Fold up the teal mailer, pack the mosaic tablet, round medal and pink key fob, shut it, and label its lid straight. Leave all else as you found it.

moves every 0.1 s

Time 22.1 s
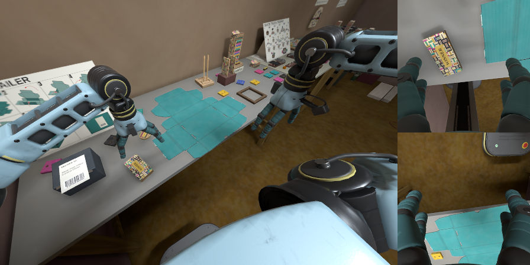C549 R562580330500600500412500452112t519434631i519566631m481566631r481434631e607519268 L450596322500600500587500549112t519566631i519434631m481434631r481566631e404557263 E471549

R500499499 L500499499
R500497499 L500497499
R500491498e500492501 L500491499e500492500
R499482498e500483501 L499483498e500483500
R499472498e500475501 L499473498e500474500
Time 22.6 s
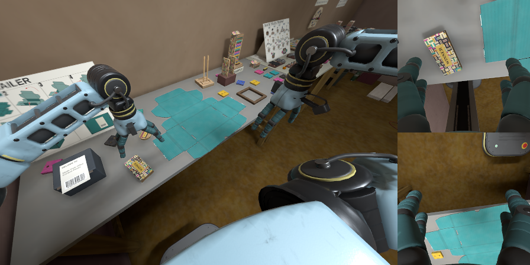C549 R562579330500600500412500452112t519434631i519566631m481566631r481434631e607519268 L450595322500600500587500549112t519566631i519434631m481434631r481566631e404557263 E471549

R499466498e500471501 L499467498e500470500
R500466499e500470501 L500466498e501469501
R500467499e500470501 L500467499e501469501
R500469499e500470501 L500469499e501470501
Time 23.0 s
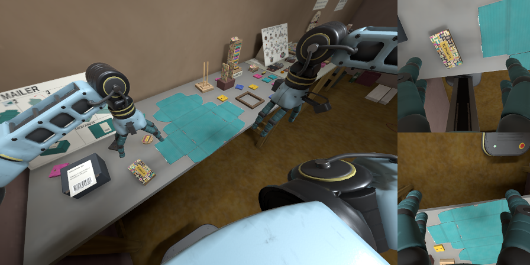C549 R562578330500600500412500452112t519434631i519566631m481566631r481434631e607519268 L450594322500600500587500549112t519566631i519434631m481434631r481566631e404556263 E471549

R500470498e500470501 L500470499e500470500
R499470498e500470501 L500470498e500470500
R499472498e500470501 L500472498e500471500
R499478498e500472502 L499478498e500475500
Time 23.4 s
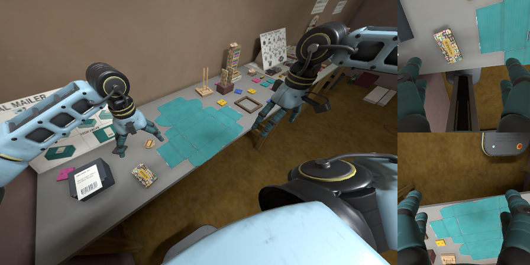C549 R562578330500600500412500452112t519434631i519566631m481566631r481434631e607519268 L450594322500600500587500549112t519566631i519434631m481434631r481566631e404556263 E471549

R500486499 L499486499
hold
hold
hold
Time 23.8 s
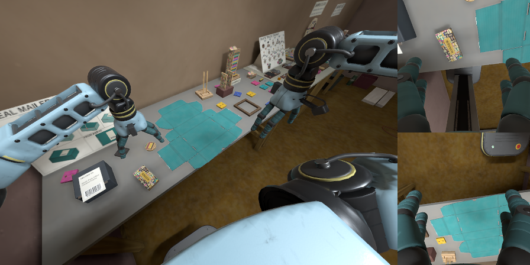C549 R562580330500600500412500452112t519434631i519566631m481566631r481434631e607519268 L450596322500600500587500549112t519566631i519434631m481434631r481566631e404557263 E471549

hold
hold
B500496501
B499488502
B499479504
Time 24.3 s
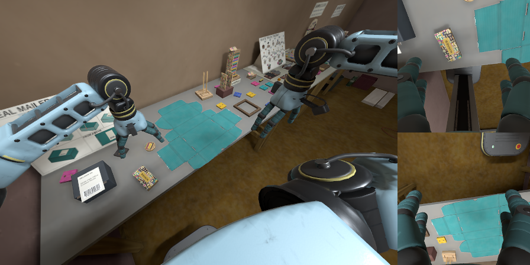C549 R562579330500600500412500452112t519434631i519566631m481566631r481434631e608519268 L451596322500600500587500549112t519566631i519434631m481434631r481566631e405557263 E471549

B498471506
B498464508
B498457509
B498451510
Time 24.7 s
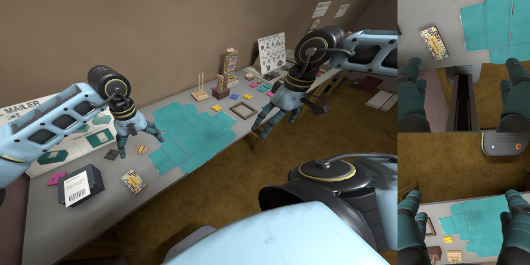C549 R562580330500600500412500452112t519434631i519566631m481566631r481434631e606519267 L450596322500600500587500549112t519566631i519434631m481434631r481566631e403557262 E471549

R500500499 B497446511
B497442512
B497439513
B497437514
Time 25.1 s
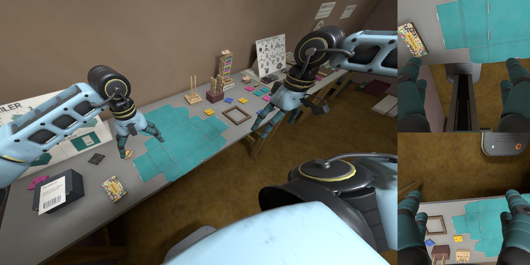C549 R562580330500600500412500452112t519434631i519566631m481566631r481434631e605519267 L450596322500600500587500549112t519566631i519434631m481434631r481566631e402557262 E471549

B497436514
B497435513
B497436513
B497439513
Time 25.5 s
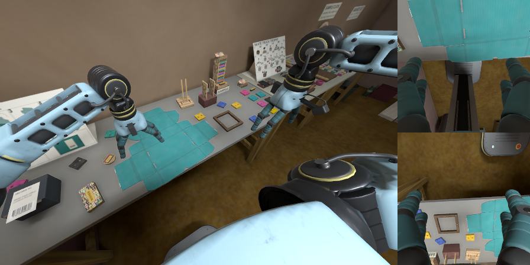C549 R561580330500600500412500452112t519434631i519566631m481566631r481434631e604519266 L450596322500600500587500549112t519566631i519434631m481434631r481566631e401557262 E471549

B498443512
B498447511
B498452510
B498459509
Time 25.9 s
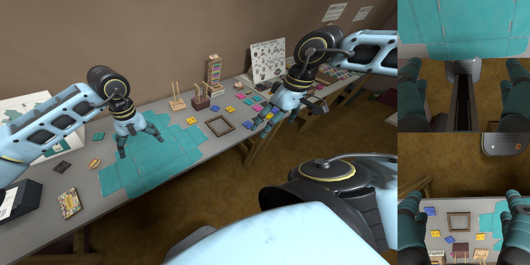C549 R561580329500600500412500452112t519434631i519566631m481566631r481434631e605519267 L450596322500600500587500549112t519566631i519434631m481434631r481566631e402557262 E471549

B498466507
B498473505
B499480504
B499489503
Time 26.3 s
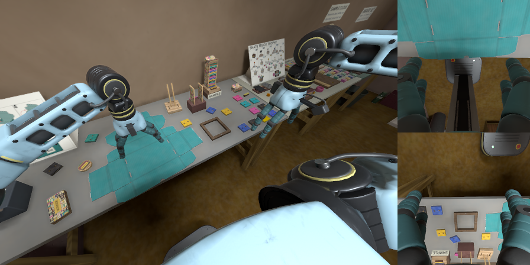C549 R561580329500600500412500452112t519434631i519566631m481566631r481434631e606519268 L449596322500600500587500549112t519566631i519434631m481434631r481566631e403557262 E471549

hold
hold
hold
hold
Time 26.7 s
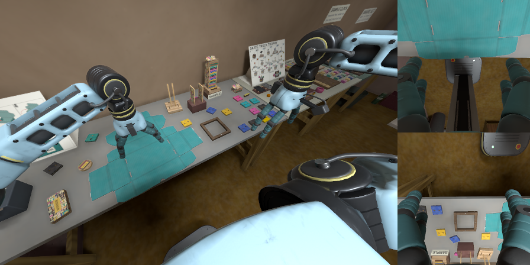C549 R562580330500600500412500452112t519434631i519566631m481566631r481434631e608519269 L450596322500600500587500549112t519566631i519434631m481434631r481566631e405557263 E471549

hold
E501500
E517503
E545509
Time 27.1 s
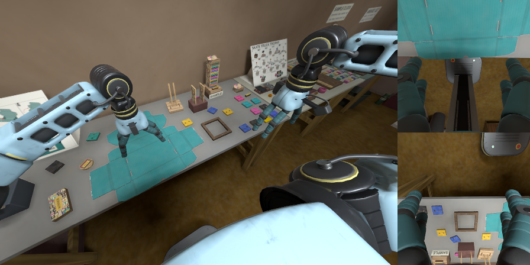C549 R564580328500600500411500454112t519434631i519566631m481566631r481434631e608519265 L453595323500600500589500546112t519566631i519434631m481434631r481566631e405557265 E472549

E578515
E599520
E600520
E577515
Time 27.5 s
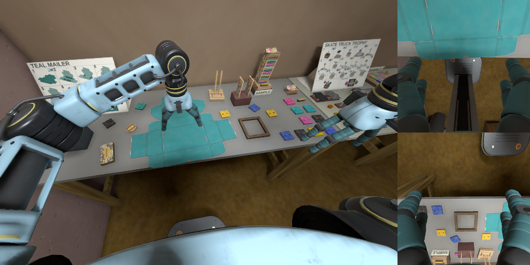C554 R595578298500600500401500490112t519434631i519566631m481566631r481434631e613518224 L489594335500600500599500510112t519566631i519434631m481434631r481566631e424555299 E494553

hold
hold
hold
hold
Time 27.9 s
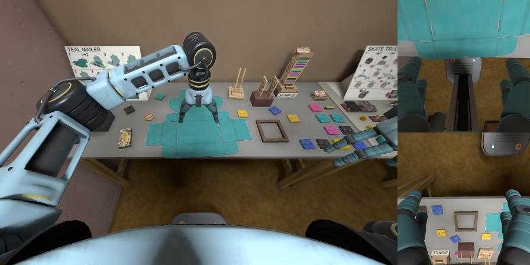C555 R601578288500600500400500501112t519434631i519566631m481566631r481434631e611517212 L500594336500600500600500500112t519566631i519434631m481434631r481566631e431555307 E500554

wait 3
L499500498500500499500
L503501496498501497500
L509503491495501492500e498502500
L518504485491502485500e494504499
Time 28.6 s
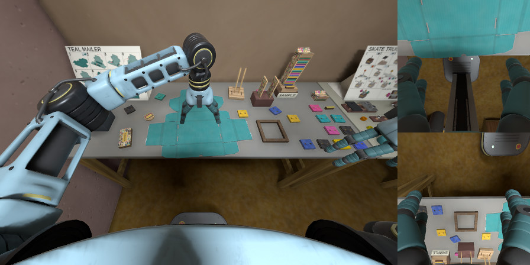C555 R601578288500600500400500501112t519434631i519566631m481566631r481434631e611517212 L502594335504600497600496499112t519566631i519434631m481434631r481566631e431556307 E500554

L528504478486501477500e489504498
L537499471481500469500e486508497
L545491467476497461500e482508496
L551478467472493454500e480511495
